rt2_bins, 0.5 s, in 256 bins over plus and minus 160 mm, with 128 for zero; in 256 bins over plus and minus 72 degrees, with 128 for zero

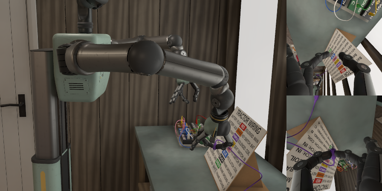R 586 -179 191, -1 43 -90, -97 21 11, 5, tips 0 -15 129, 23 78 145, 0 9 130, -23 81 144. L 525 254 286, 27 -26 -93, 90 40 15, 22, tips 0 20 145, 23 -103 129, 0 -19 146, -23 -103 129. Base. Camera 409 -1327 606, -8 98 -19, 100 8 1

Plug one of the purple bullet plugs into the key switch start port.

0 124 193 171 140 100 166 255 128 127 129 128 128 128 128 129 128 128 127 128 141 77 141 130 110 69 212 128 128 128 128 128 128 128 128 128 128 128 128 128 128 128
